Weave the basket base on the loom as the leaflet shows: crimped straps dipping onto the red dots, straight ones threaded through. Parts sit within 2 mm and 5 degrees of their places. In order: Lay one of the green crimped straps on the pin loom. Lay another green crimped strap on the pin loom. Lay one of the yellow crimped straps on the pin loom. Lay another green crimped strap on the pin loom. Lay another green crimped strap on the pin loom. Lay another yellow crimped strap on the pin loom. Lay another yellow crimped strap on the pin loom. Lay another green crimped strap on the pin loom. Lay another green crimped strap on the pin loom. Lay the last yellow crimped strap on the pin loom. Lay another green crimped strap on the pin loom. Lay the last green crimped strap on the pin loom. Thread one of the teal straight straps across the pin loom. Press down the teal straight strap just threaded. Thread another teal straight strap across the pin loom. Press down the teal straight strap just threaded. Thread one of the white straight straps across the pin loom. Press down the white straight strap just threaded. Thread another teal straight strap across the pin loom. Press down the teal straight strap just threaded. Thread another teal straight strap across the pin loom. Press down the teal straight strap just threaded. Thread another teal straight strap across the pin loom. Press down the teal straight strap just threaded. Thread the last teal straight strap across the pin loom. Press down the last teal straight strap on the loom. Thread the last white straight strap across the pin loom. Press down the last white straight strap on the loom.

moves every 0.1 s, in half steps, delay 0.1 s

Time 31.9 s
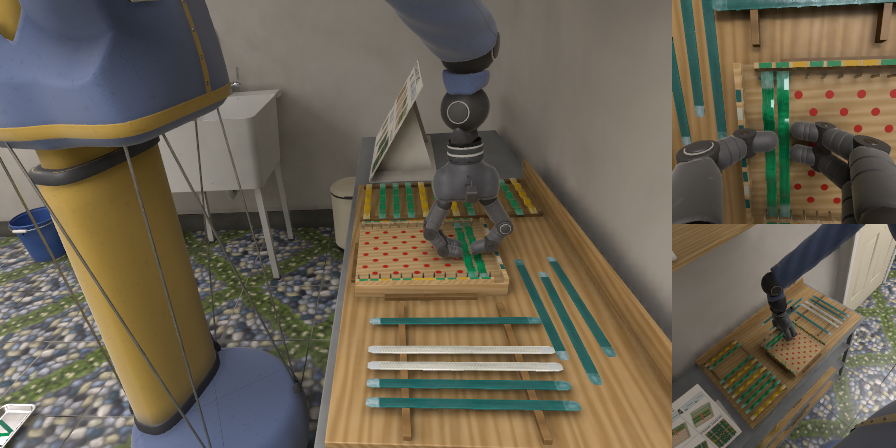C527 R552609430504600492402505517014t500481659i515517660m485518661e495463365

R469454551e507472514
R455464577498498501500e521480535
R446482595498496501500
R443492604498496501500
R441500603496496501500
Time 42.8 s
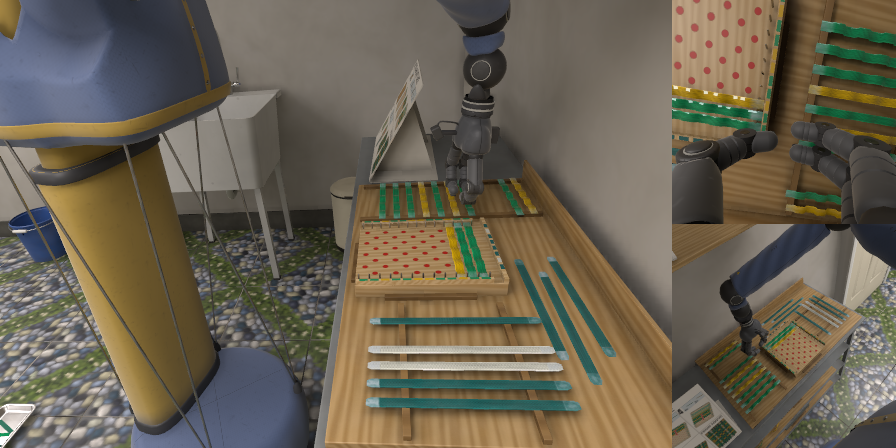C527 R559600471489599500490498600014t500481659i515517660m485518661e510463394

R515498550504398501500e523464591
R516500554503398503500e521470598
R518500557503398503500e519470610
R520504563501402504500e516478613
R520508565501412502500e513510591
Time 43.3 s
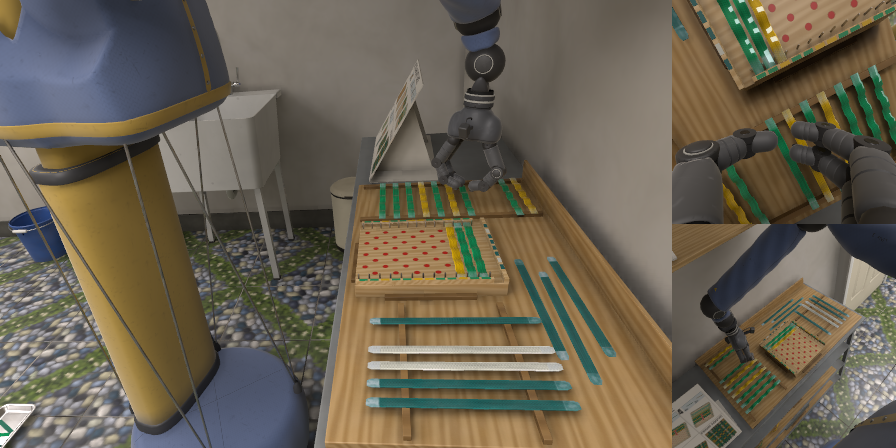C527 R564601484488599493414493551014t500481659i515517660m485518661e516453419

R520510565501428502500e511544568
R515512548501460502500e507552540
R511508532500486500500e505546521
R503506516499498498500e503538508
R501500508e502524499
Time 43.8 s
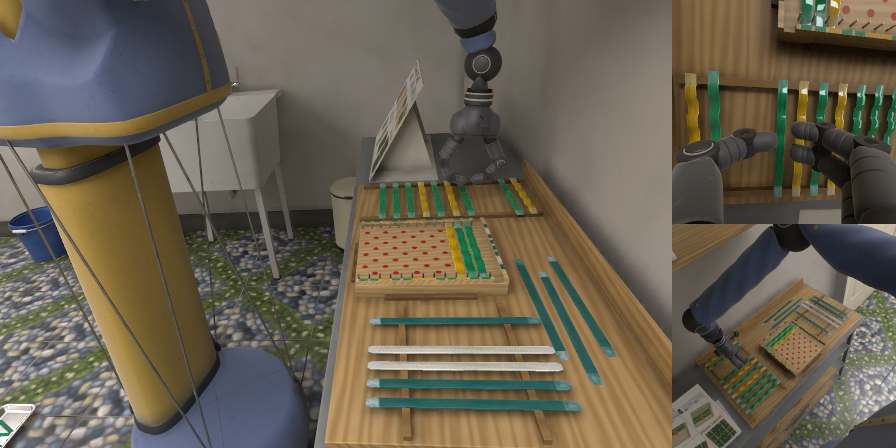C527 R569604497490599489401491511014t500481659i515517660m485518661e518460435

Re501520496
hold
hold
hold
hold
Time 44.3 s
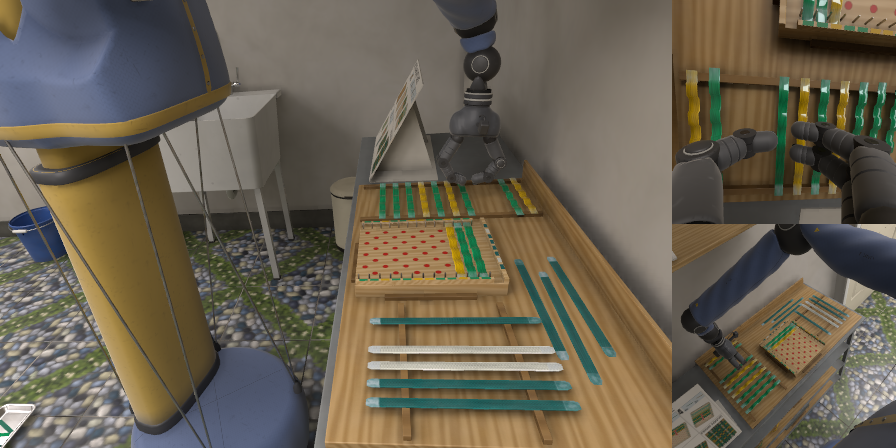C527 R569604497491599489401492511014t500481659i515517660m485518661e518463434

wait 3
R497498499
hold
R498498501
hold
hold
R498512501
R498526501e501538502
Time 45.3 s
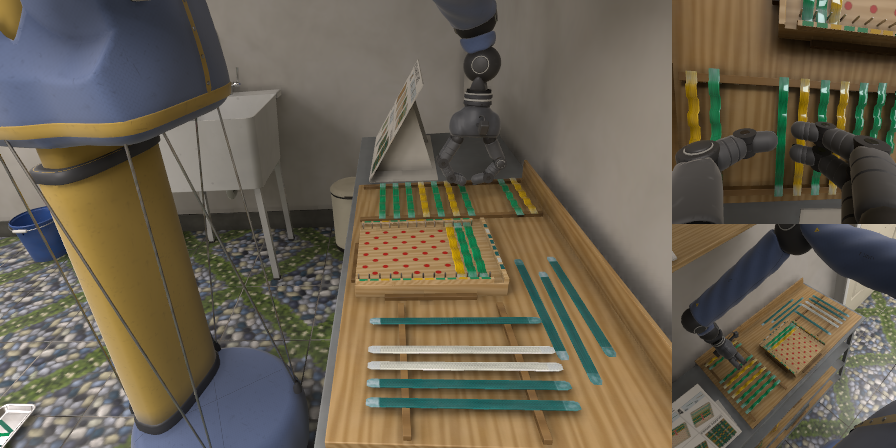C527 R569605497491599489401492511014t500481659i515517660m485518661e518463434

R497540503e502560499
R498544501e500560500
R498536501e501538508
R498522501e501522508
R497510503
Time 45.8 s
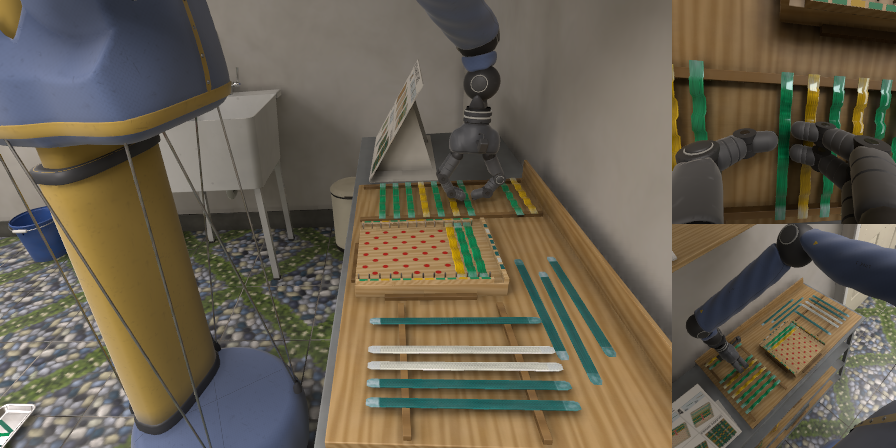C527 R569615497490599489401492511014t500481659i515517660m485518661e518473434

hold
R498498501
hold
Rt500505500i500496500m500495499
Rt500506500i500495500m500494499
hold
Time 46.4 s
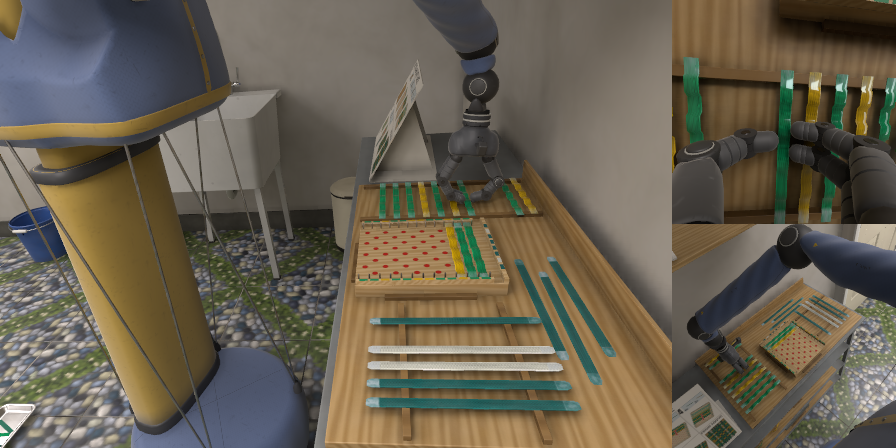C527 R569616497491599489401492511010t500483659i515516660m485516660e518475434

Rt500499500i500499500m500499500
Rt500501498i500498498m500498498
Rt500503497i500497498m500497498
R498496501t500505497i500496498m500496498
R498480501i500497498
R497460499i500496498
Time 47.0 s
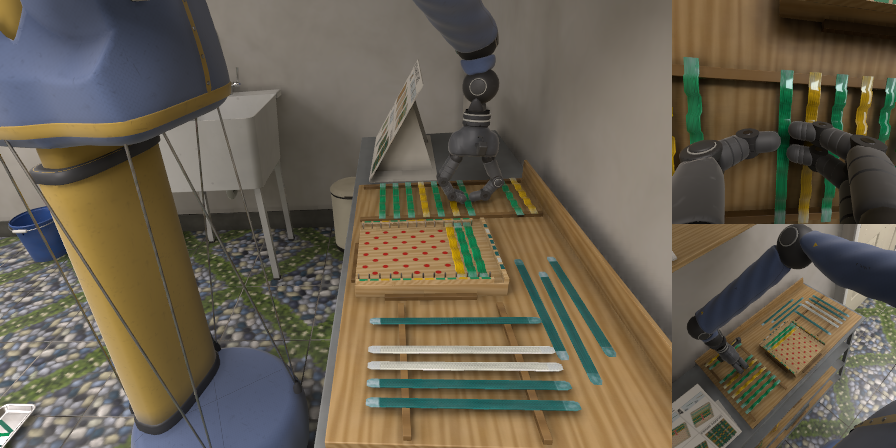C527 R569616497491599489401492511007t500484658i515514660m485514660e518474434

R491434486
R483422468
R471438436
R460464410
R454484393e480474399
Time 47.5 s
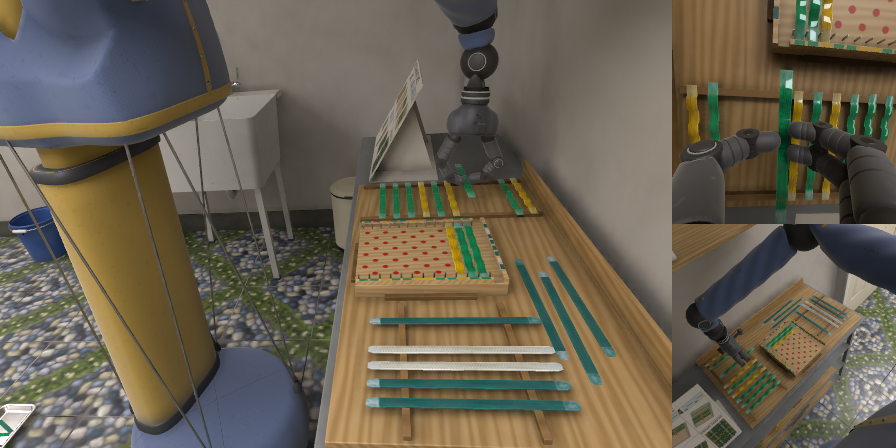C527 R566601490492599489401493511007t500484658i515514660m485514660e517463423

R454494391
R454498391
R452500394
R453502394
R454506397e464492415
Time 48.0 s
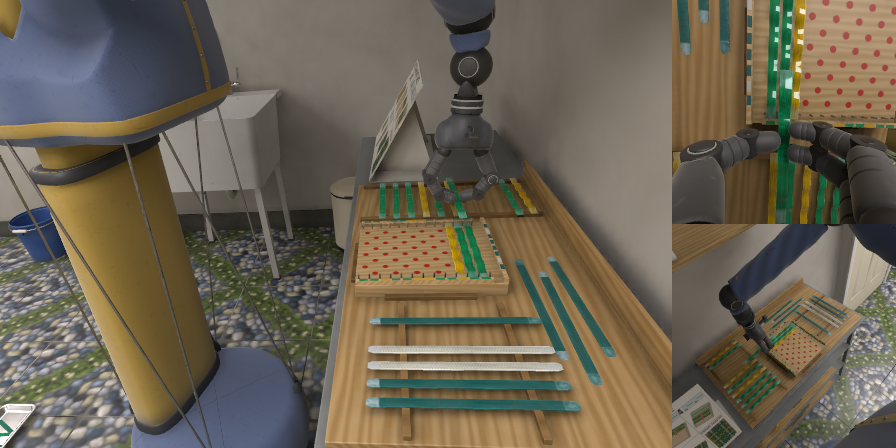C527 R554599462492599489401493511007t500484658i515514660m485514660e510458394

R459512406e466496427
R465516419e470504438
R474516443499500503500
R483512470
R492506488
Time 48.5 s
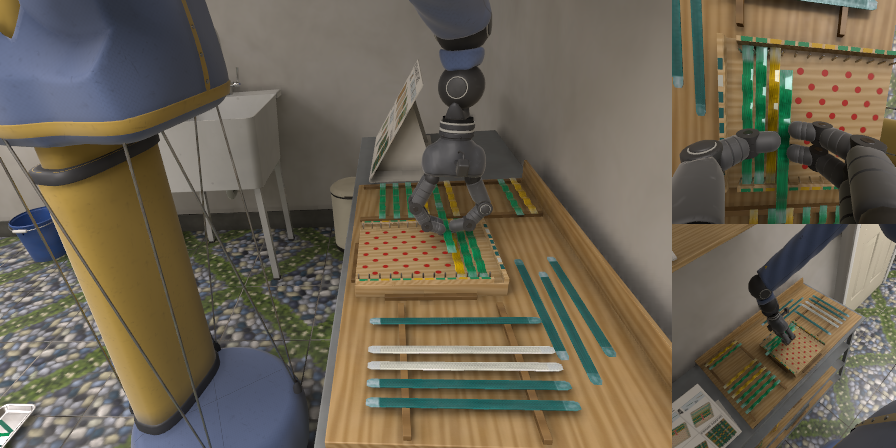C527 R544603439491599489401492511007t500484658i515514660m485514660e501456375

R497500497
hold
hold
hold
R499498503
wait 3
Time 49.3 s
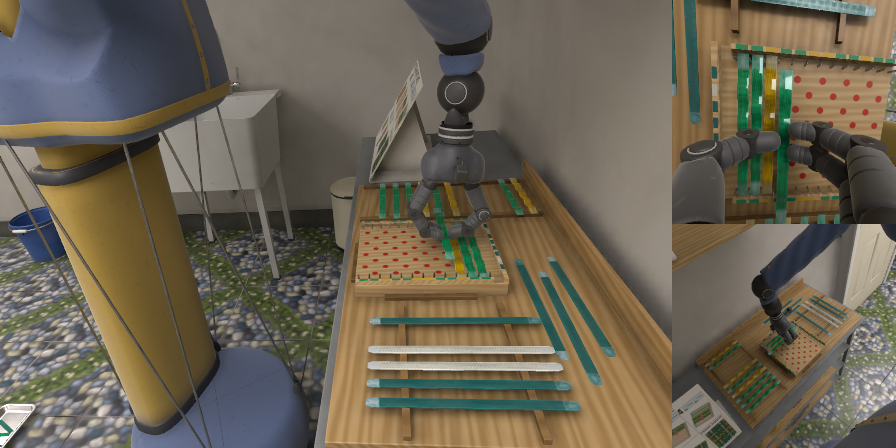C527 R543604437490599489401492511007t500484658i515514660m485514660e500457374

Rt500504498m500495497
R499498504
hold
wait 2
R499500490
R497502480499502498500
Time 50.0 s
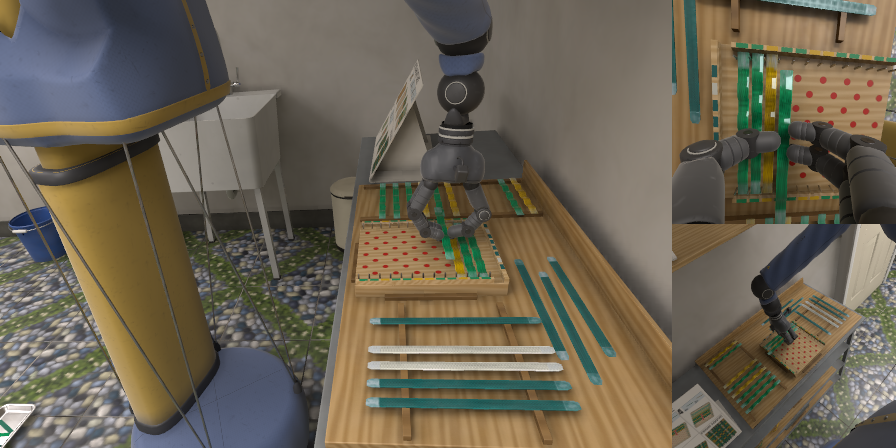C527 R543604437490599489401492511007t500484659i515514660m485514660e501457374

R495510474
R496516476502502499500
R497518486
R499514496
hold
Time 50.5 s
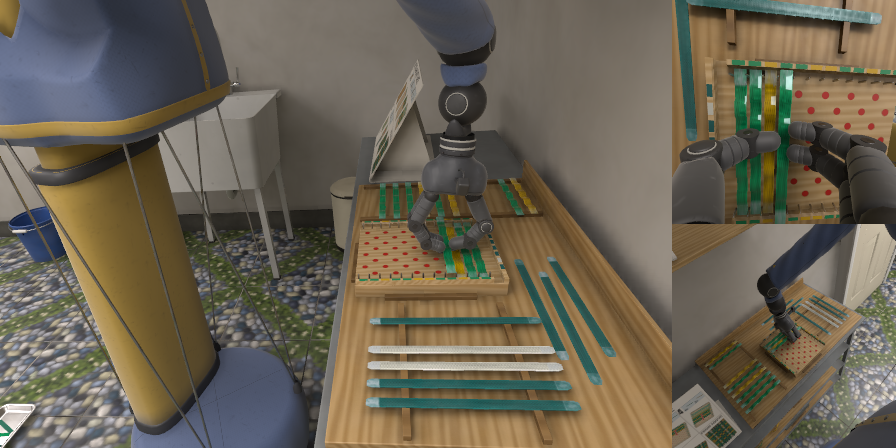C527 R543608431491599490401492512007t500484659i515514660m485514660e498459370

hold
hold
R499498503
Rt500503499i500497499m500496498
Rt500501499i500499499m500499499
Rt500499500i500501500m500501500
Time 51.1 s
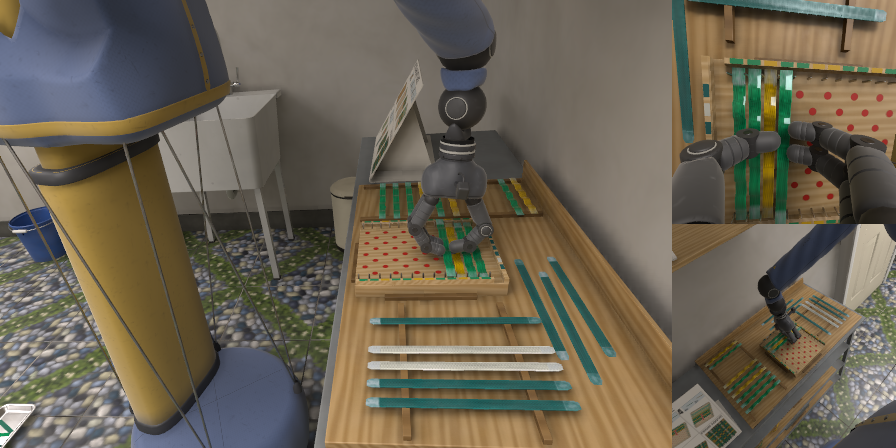C527 R543609431491599490401492512007t500484659i515514660m485514660e498460370

Rt500498500i500503500m500502500
Rt500497500m500503500
hold
hold
Ri500501500
R499494503
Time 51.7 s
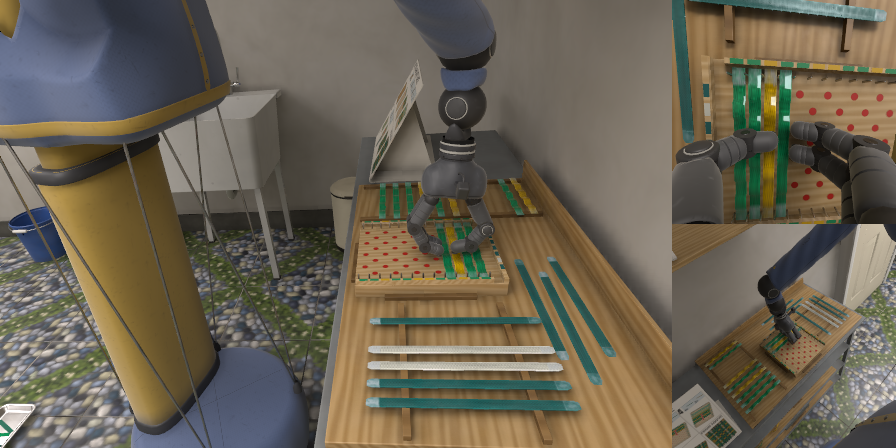C527 R543609431491599490401492512013t500481659i515517660m485517660e498460370

R496480508
R493464517
R483456544499500498500
R475460574499500496500e515476531
R467476600499500496500
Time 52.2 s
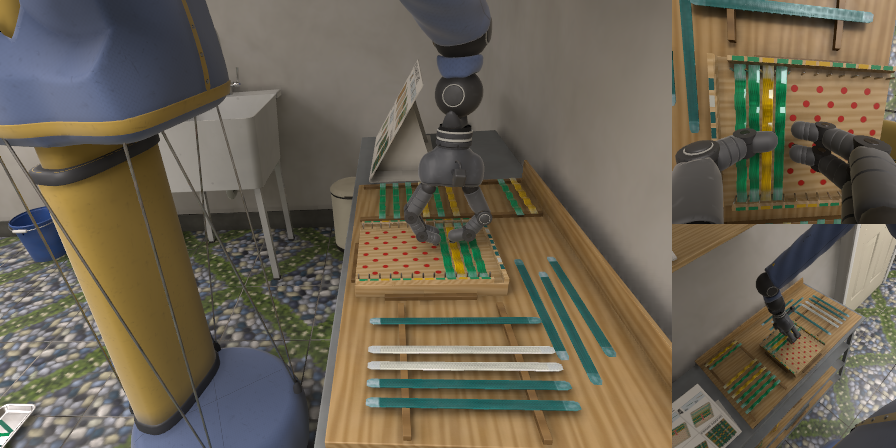C527 R541603435492599490401493512014t500481658i515517660m485517660e498457370

R463490612498498494500
R460496618498498494500
R459498614498498494500
R460500616500498494500e535516577
R460500616500498494500e534512586
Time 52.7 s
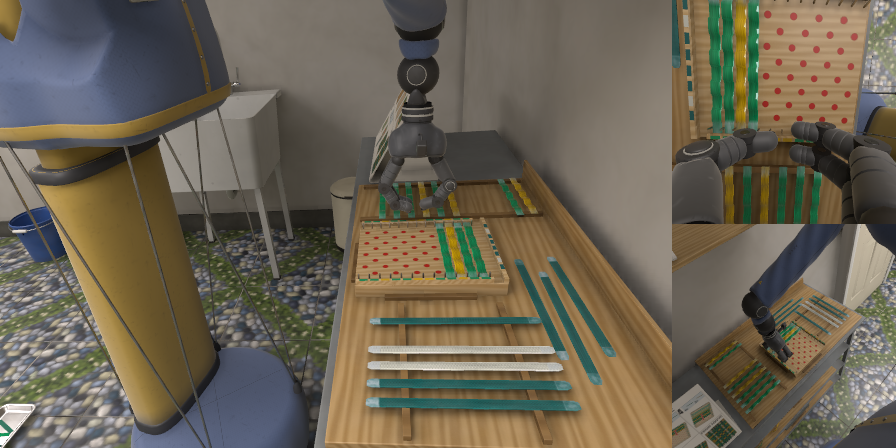C527 R532600463497599488401498511014t500481658i515517660m485517660e507457387

R460502616500500494500e532514593
R459506614500498494500e528524594
R465506605500498494500e524524587
R468512591e519528578
R476512565
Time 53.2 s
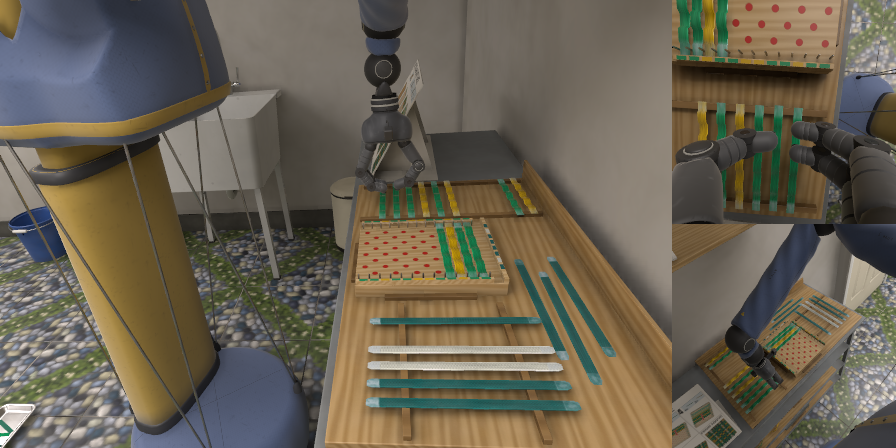C527 R522601492503599488401504510014t500481658i515517660m485517660e515461411

R486510539
R493506517
R496502508
hold
hold
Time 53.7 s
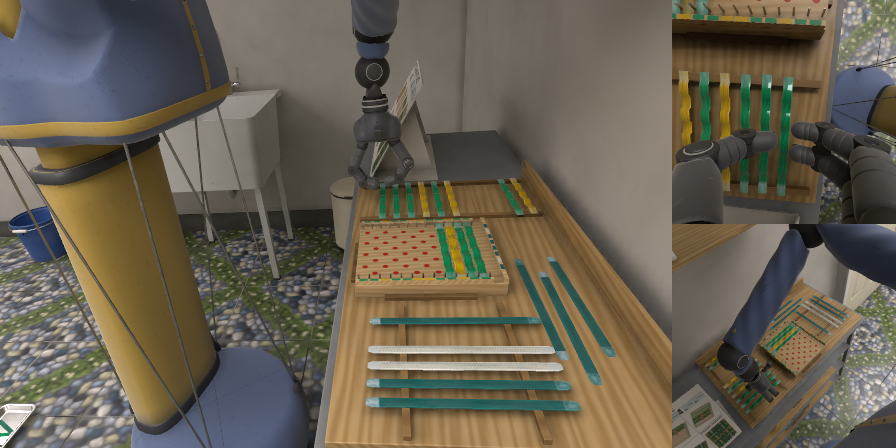C527 R519604502504599488401505510014t500481658i515517660m485517660e517465421

hold
R499510503
R499526503
R499540503
R499544503499500498500
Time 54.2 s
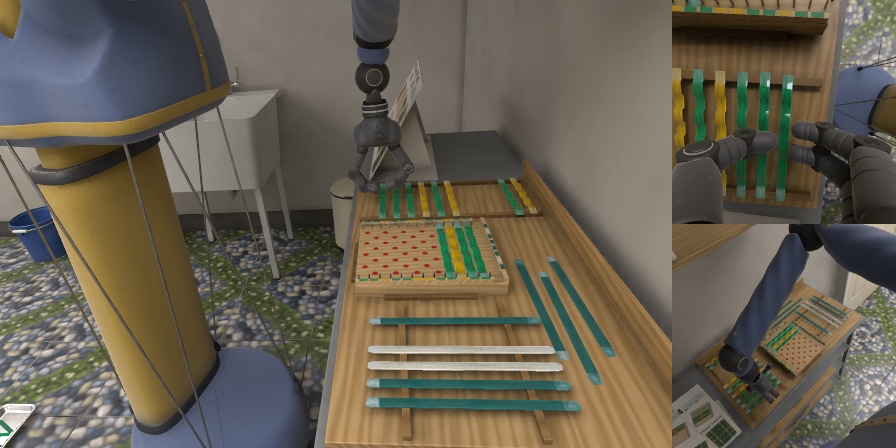C527 R519608502504599488401505509014t500481658i515517660m485517660e517467421

R496538501
R498524501
hold
R498502501
hold
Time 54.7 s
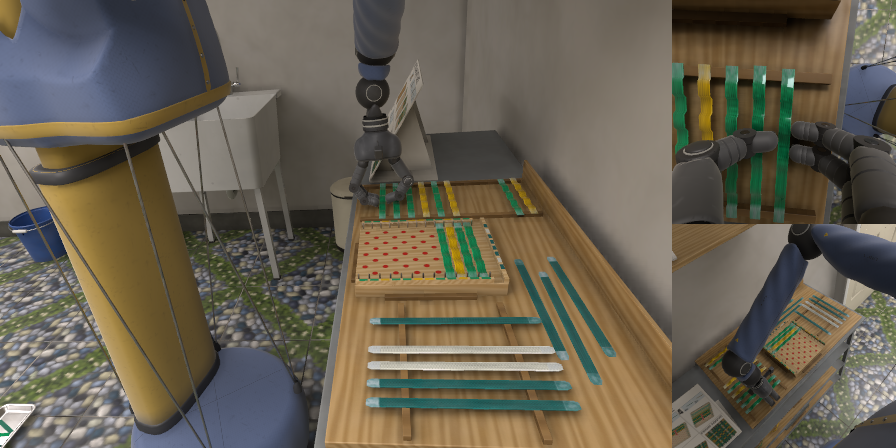C527 R519615502504599488401505509014t500481658i515517660m485517660e517473422

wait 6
R498498501t500505500i500495500m500495500
hold
Rt500505500i500495500m500495500
Rt500501500i500498500m500498500
Rt500501499i500498499m500498499
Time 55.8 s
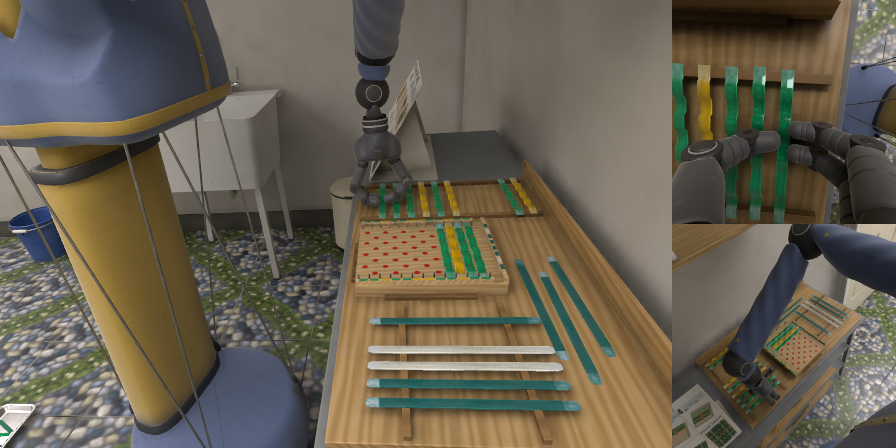C527 R519615502504599488401505509007t500484659i515514661m485514661e517473422

Rt500503497i500497498m500497498
Rt500504496i500496497m500496497
Rt500504497
R499488503t500505497i500496498m500495498
R498470501
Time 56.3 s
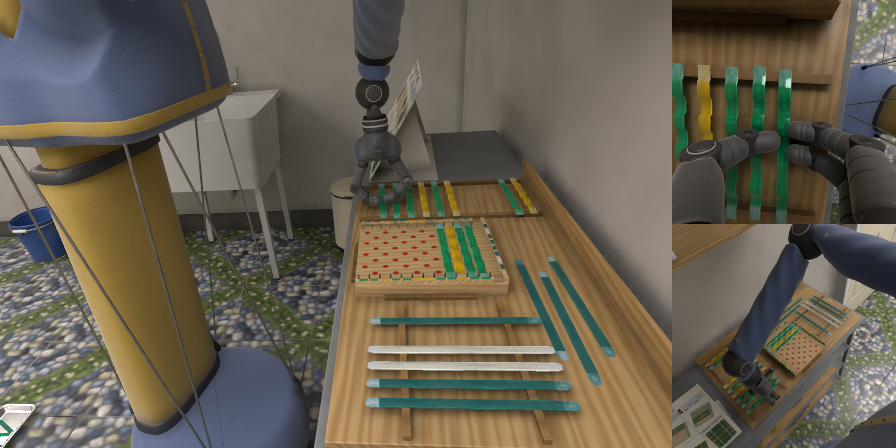C527 R519615502504599488401505509007t500484658i515513660m485514660e517473422

R502448493500510500500m500496498e499464484
R508430480500532500500
R515432465500558500500
R518456454501584502500
R523476445500600500500
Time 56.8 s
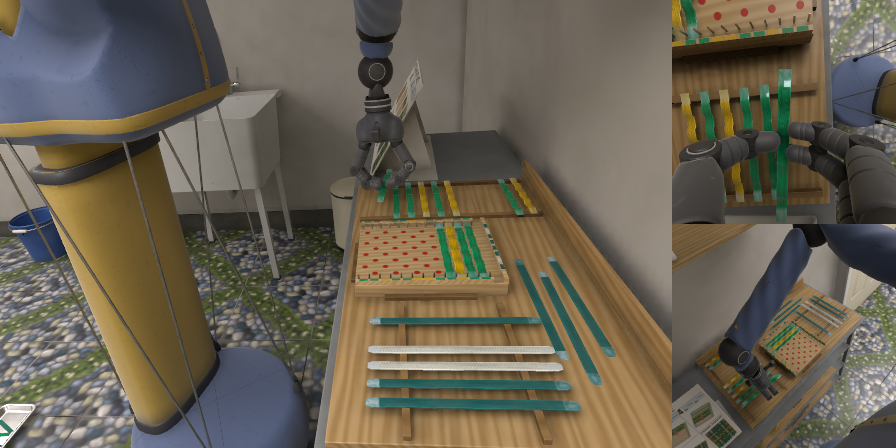C527 R521602498502599488405506531007t500484658i515513660m485514660e516465415

R523492443498606501500
R520498449498606501500e486484448
R521498450500604500500e486452458
R522494452500604500500e480470443
R518496454500604500500e474516424
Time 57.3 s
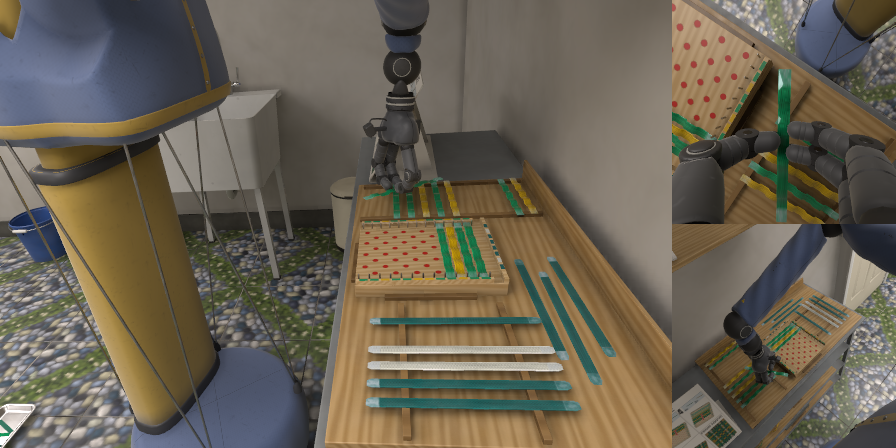C527 R526600484492599492469505595007t500484658i515513660m485514660e512464399

R519498451500604500500e469536416
R517502452500604500500e465542417
R519502451500604500500e460544416
R517502452500604500500e457544418
R518502449500604500500e456542422
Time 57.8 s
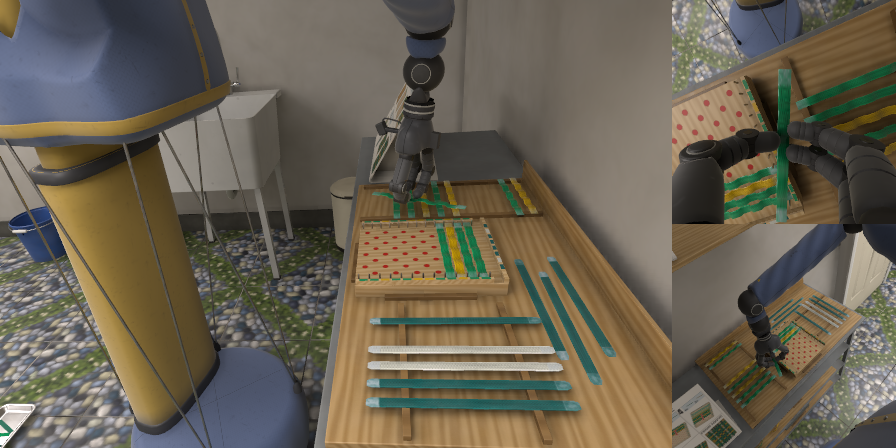C527 R531600471488599503560505580007t500484658i515513660m485514660e503471378

R519502445500604500500e452538423
R522508442500596500500e449540427
R523512439500586500500e452534436
R520516447499562498500
R515512463499528498500
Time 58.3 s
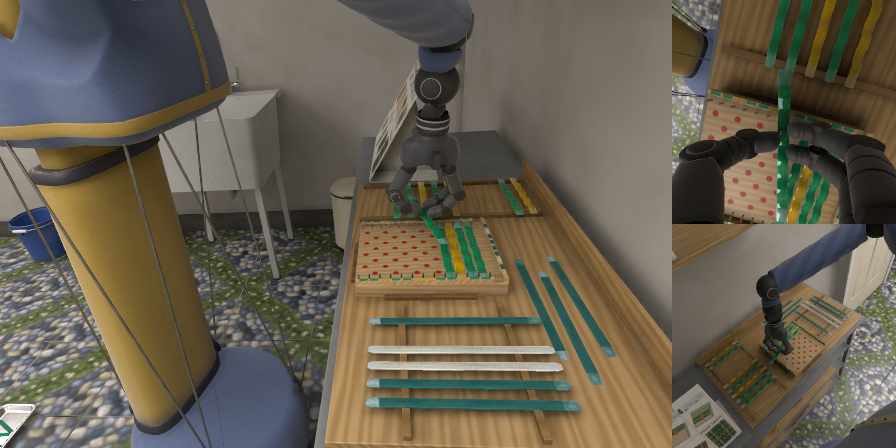C527 R537602455494599511600505503007t500484658i515513660m485514660e491480359

R508510480
R506504492
hold
hold
hold
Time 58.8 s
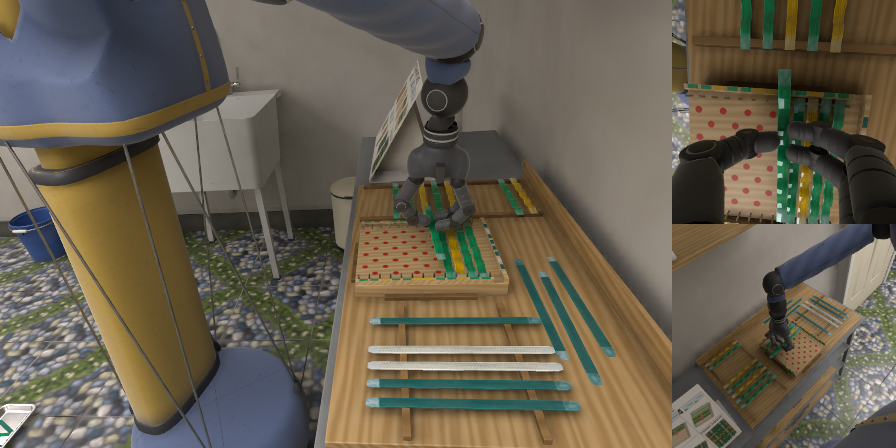C527 R540604449496599511599505491007t500484658i515513660m485514660e488482355

hold
Rt500506497i500497499m500495497
hold
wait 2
R497498492498502501500
R496500482
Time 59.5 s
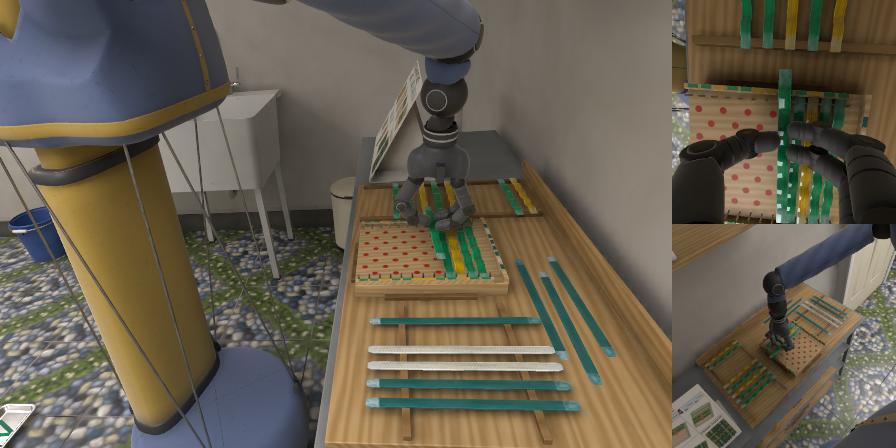C527 R540604449496599511599505491007t500484659i515513660m485514660e488482355

R498500475498504501500
R497502473498504501500
R497508478498504501500
R497516484496504501500
R499516492
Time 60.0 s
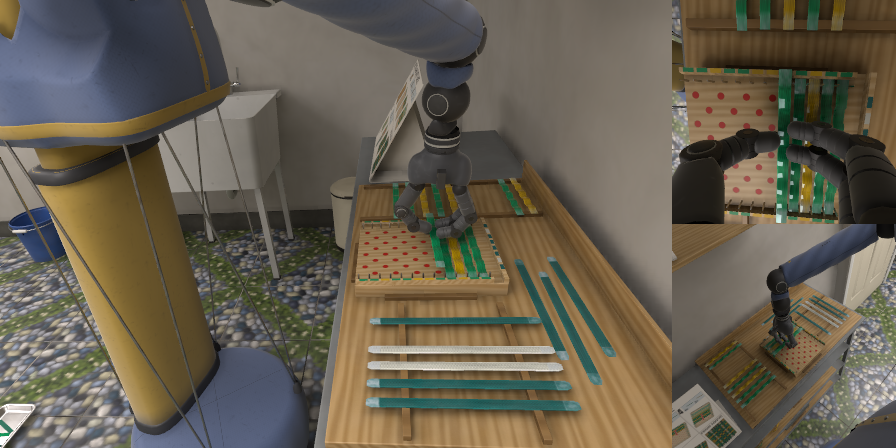C527 R539606443496599510599505488007t500484659i515513660m485514660e485483352

R500512500
hold
hold
hold
hold
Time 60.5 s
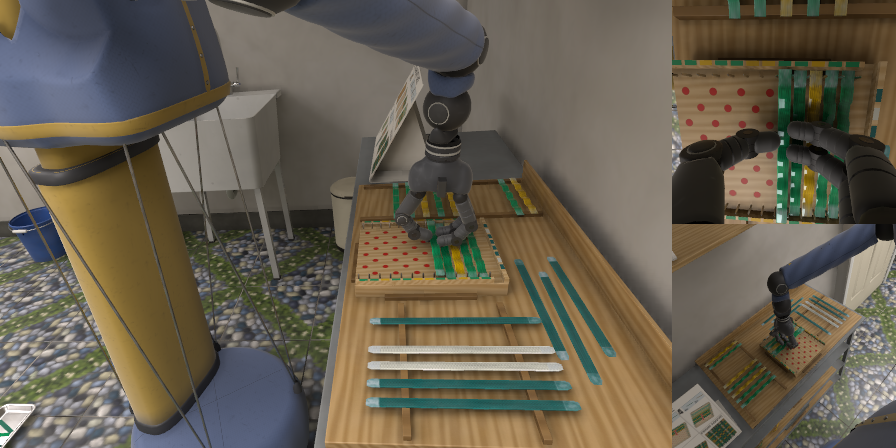C527 R539609442496600509599506486007t500484659i515513660m485514660e485484353

Rt500504498i500498500m500496498
Rt500501499i500499500m500499499
Rt500499500i500501500m500501500
Rt500498500i500502500m500502500
Rt500496500i500504500m500504500
Rt500497500
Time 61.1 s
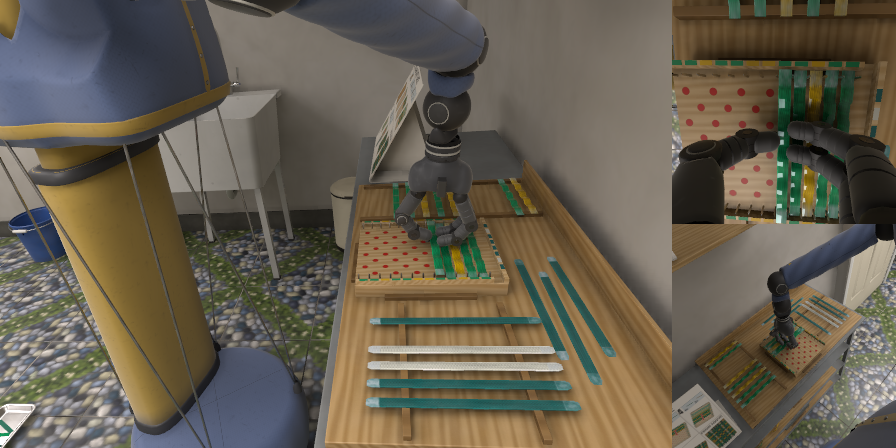C527 R539609442496600509599506486008t500484659i515514660m485514660e485484353

Rm500502500
hold
R499494503
R500480506
R503464516500496500500e509480507
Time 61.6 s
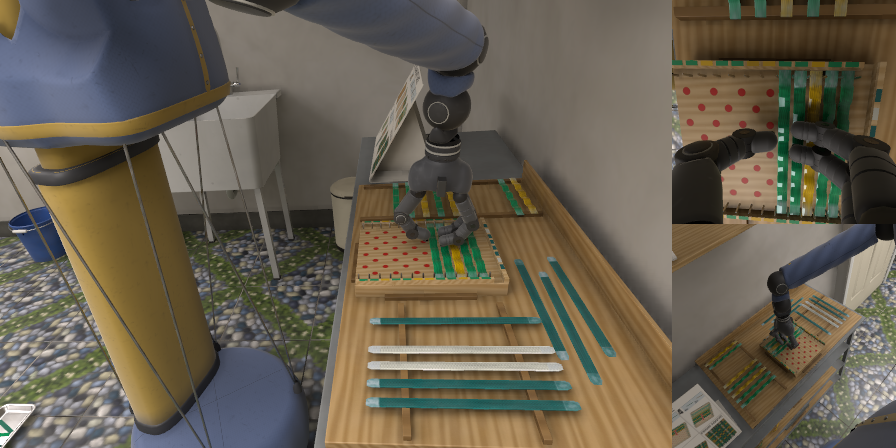C527 R539608442496600509599506486014t500481658i515517661m485517661e485484353

R511460537500468500500e527466529
R519464555501438497500e543464551
R524476564501414497500e550462565
R523488560501404496500e552466571
R520496557502400495500e547470568
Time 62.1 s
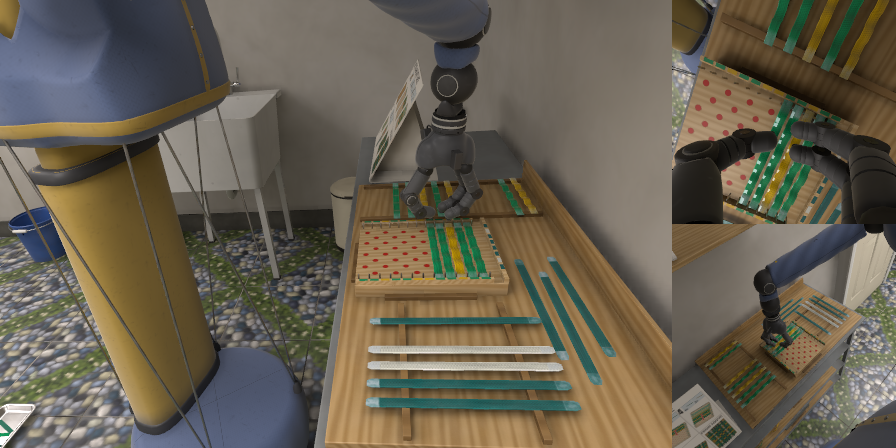C527 R543600453493600507594504534014t500481658i515517661m485517661e493476362

R518496553503398497500
R518496551506398498500
R518498551506398498500e537466570
R518496551504398499500e537462576
R518496551504398499500e535464581
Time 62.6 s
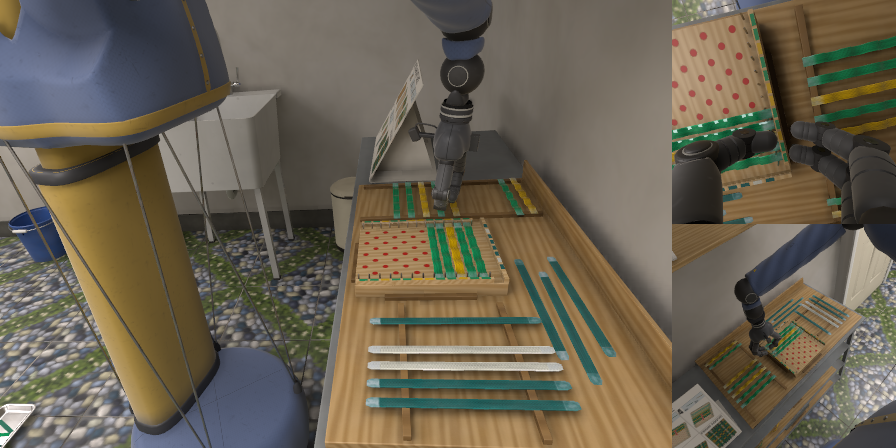C527 R549600466491599503528499596014t500481658i515517661m485517661e504467380

R517500549504400501500e531466584
R518498551504398501500
R518500551503398503500
R517500555503398503500e525466603
R520500557503400503500
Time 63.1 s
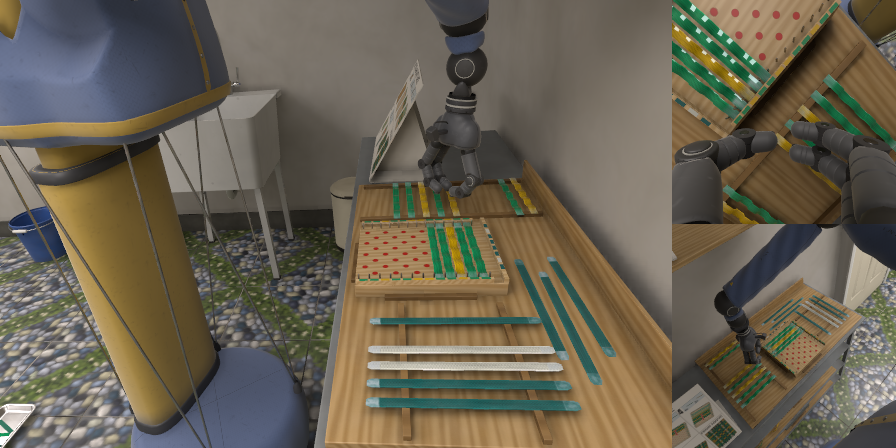C527 R554601479488599497439495579014t500481658i515517661m485517661e513457404

R521504560501402504500
R522506564501412502500e516514588
R522510564501428502500e513548561
R517512549501458502500e509562533
R509510533500486500500e505560515
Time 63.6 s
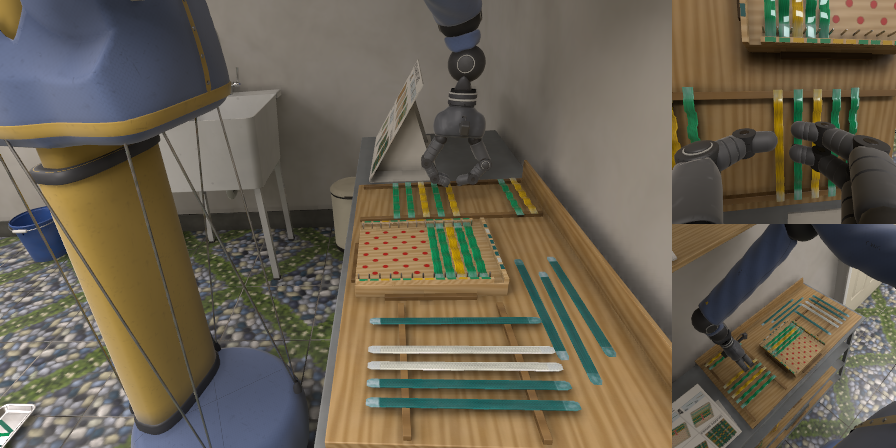C527 R560603495490599490401491514014t500481658i515517661m485517661e517456427

R504506518e503538503
Re501516504
R499496504499500498500
R497498503
hold
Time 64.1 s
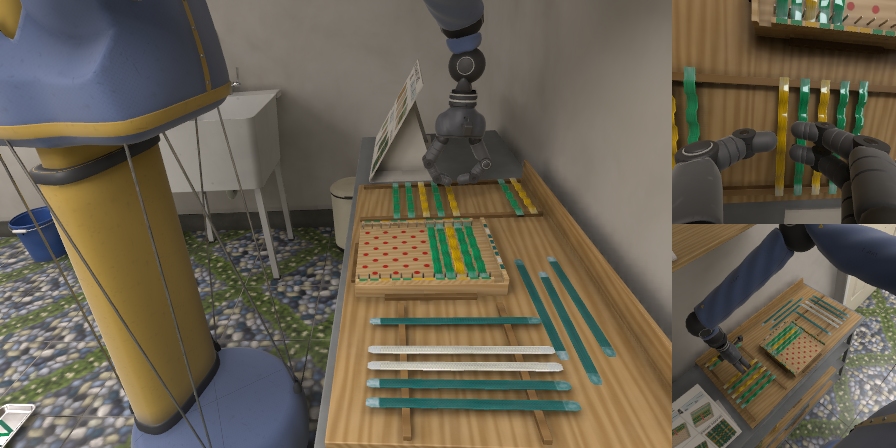C527 R561604498491599489401492511014t500481658i515517661m485517661e518463430

hold
R498512501
R499526503
R497540503
R497544503
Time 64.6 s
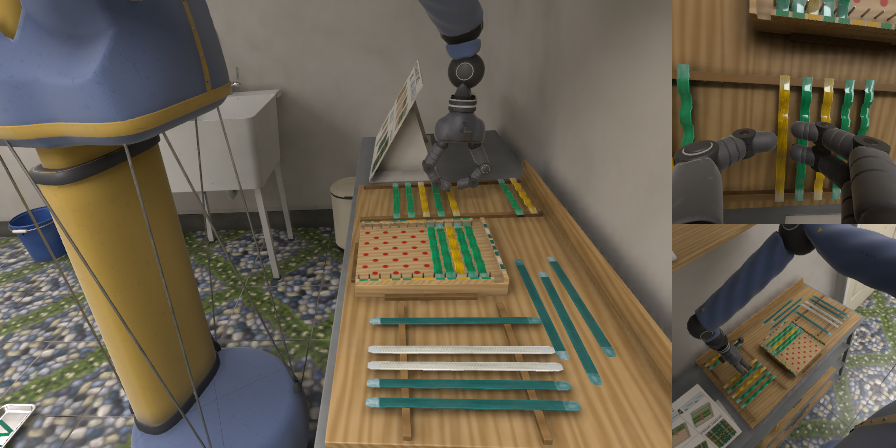C527 R561608498491599489401492511014t500481658i515517661m485517661e518465430

R496536501
R498524501
hold
hold
R499496503
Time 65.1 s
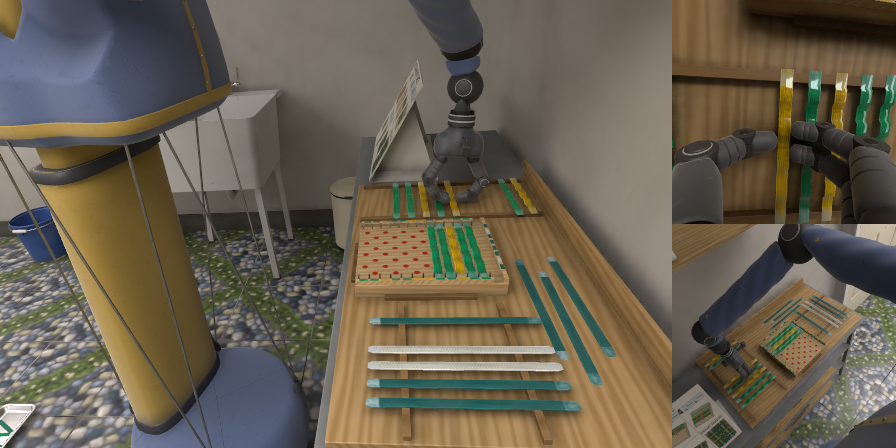C527 R561616498490599489401492511014t500481658i515517661m485517661e518471432

hold
Rt500505500i500495499m500495499
R498498501t500506500i500494499
Rm500495500
Rt500501500i500499500m500499500
Rt500501499i500498499m500499499
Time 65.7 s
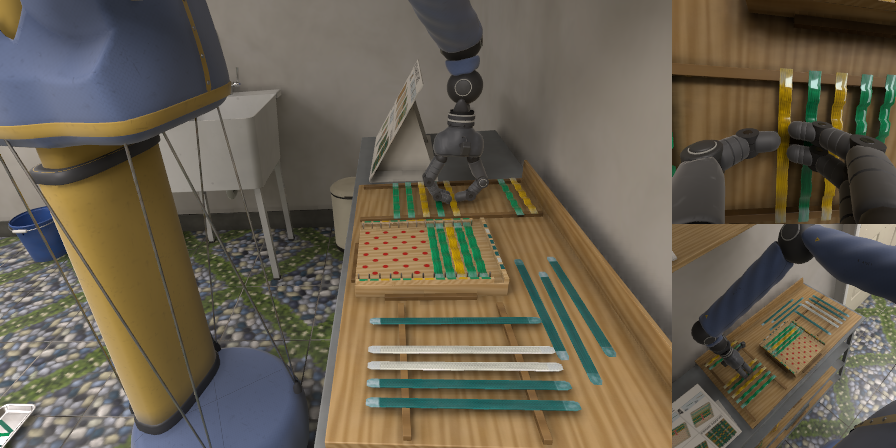C527 R561615498491599489401492511007t500484659i515514661m485514660e518471432

Rt500503497i500497498m500497498
R498496501t500504497i500496498m500496498
R498480501
R497460499t500505498i500496498
R492436484t500505497
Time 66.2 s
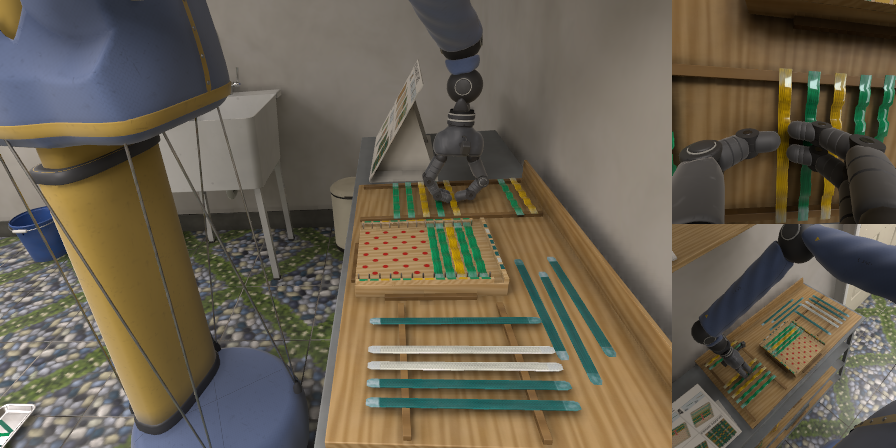C527 R561614498491599489401492511007t500484659i515514660m485514660e518470431

R481424464
R471438434e488448422
R458464409e482462407
R453486396e478476400
R452494392e474484401
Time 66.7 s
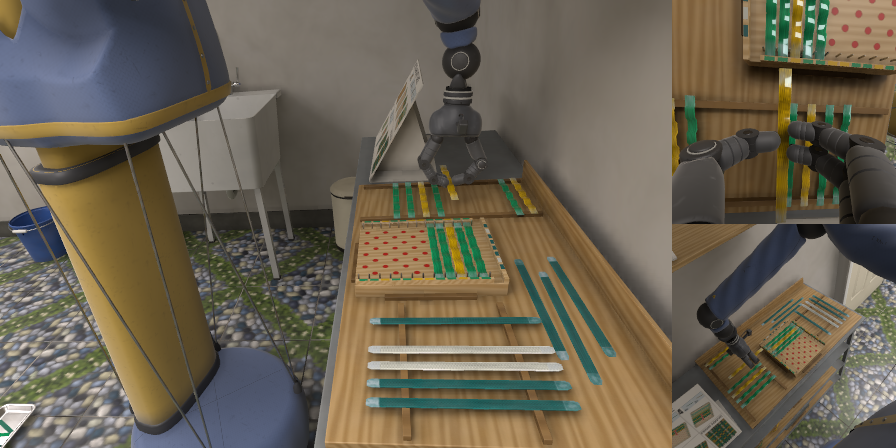C527 R555600486492599489401493511007t500484659i515513660m485514660e516458415

R452498392e470486400
R451500394e467488404
R452502394
R453506394
R456514405
